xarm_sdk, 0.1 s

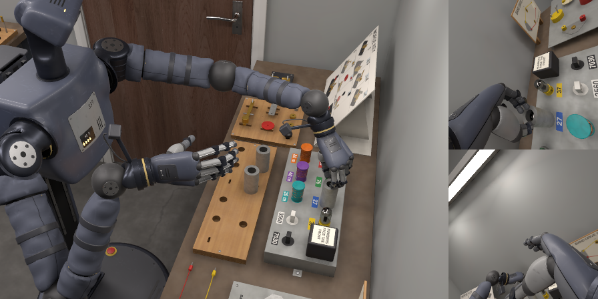R 498 -91 385, 33 93 -14, 92 -28 29, 96, tips 15 -12 123, 21 106 124, 4 106 125, -13 107 122, -28 104 102. L 747 181 103, 12 12 -99, -68 73 0, 23, tips 15 -26 125, 24 -64 126, 6 -64 126, -10 -40 66, -22 -39 59. Base. Camera 790 -815 1072, -25 70 -67, 94 34 0
right.set_servo_cartesian([498.0, -90.6, 385.3, 116.0, -71.4, 135.8])
right.set_gripper_position(850)
right.move_thumb(15.0, -12.0, 123.1)
right.move_index(21.1, 105.6, 124.2)
right.move_middle(4.0, 106.3, 125.3)
right.move_ring(-12.5, 106.7, 121.6)
right.move_little(-28.1, 104.4, 102.2)
left.set_servo_cartesian([747.2, 181.0, 102.6, 179.9, 9.8, -137.0])
left.set_gripper_position(204)
left.move_thumb(15.2, -26.4, 124.6)
left.move_index(24.2, -64.4, 125.6)
left.move_middle(6.1, -64.4, 125.5)
left.move_ring(-9.8, -40.0, 66.3)
left.move_little(-21.6, -38.7, 59.2)
base.move(0.0, 0.0, 0.0)

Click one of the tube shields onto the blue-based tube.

right.set_servo_cartesian([497.9, -90.7, 385.3, 116.0, -71.4, 135.8])
left.set_servo_cartesian([747.5, 181.9, 101.0, 179.6, 4.6, -131.4])
left.set_gripper_position(138)
left.move_thumb(15.2, -30.9, 124.0)
left.move_index(23.7, -62.3, 125.0)
left.move_middle(6.1, -62.2, 125.0)
left.move_ring(-9.9, -40.0, 66.4)
left.move_little(-21.4, -39.1, 58.9)
base.move(0.1, 0.0, 0.0)
